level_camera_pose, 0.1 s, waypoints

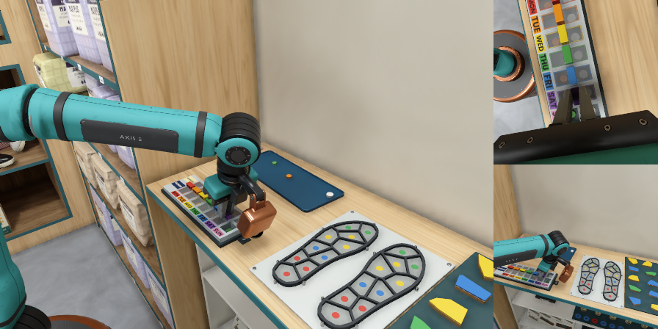R -84 486 711, -22 93 31, 81 0 58, 13. Camera 523, -3 46 89, 100 7 0
R479621428478593531581500558013

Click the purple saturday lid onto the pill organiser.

R479622428479593531581500558026
